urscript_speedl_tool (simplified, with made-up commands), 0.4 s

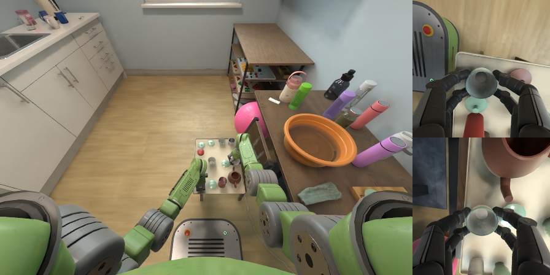R 211 888 453, 0 100 0, -98 0 -18, 37, tips 19 -25 147, 18 28 147, -18 28 147, -18 -25 146. L -40 888 293, 0 100 0, -14 0 99, 38, tips 19 27 146, 18 -27 146, -18 -26 146, -18 27 146. Base. Head 0 53. Camera 1380, 0 80 60, 100 0 0

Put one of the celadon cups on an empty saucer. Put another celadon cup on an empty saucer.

right: speedl(in_tool([-0.001, -0.001, -0.067, 0.00, 0.00, 0.00]), a=5)
right: rq_move(208)
right: set_thumb([0.000, 0.000, 0.000])
right: set_index([0.000, 0.000, 0.000])
right: set_middle([0.000, 0.000, 0.000])
right: set_ring([0.000, 0.000, 0.000])
left: speedl(in_tool([-0.001, 0.009, -0.073, 0.00, 0.00, 0.00]), a=5)
left: rq_move(208)
left: set_thumb([0.000, 0.000, 0.000])
left: set_index([0.000, 0.000, 0.000])
left: set_middle([0.000, 0.000, 0.000])
left: set_ring([0.000, 0.000, 0.000])
set_base([0.000, 0.000, 0.000])
set_head([0.00, 0.00])
